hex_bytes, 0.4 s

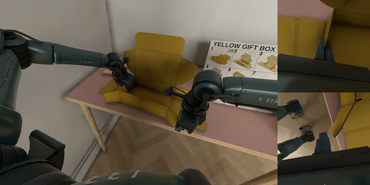R 148 376 234, -8 99 6, 45 -2 89, 0. L -59 404 518, 22 91 35, 85 0 -53, 2. Base. Head 24 41. Camera 436, 0 65 76, 100 0 0

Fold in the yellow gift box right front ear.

79A9DB86A7F37F87E8E40800800800800800800FFF800800800800800
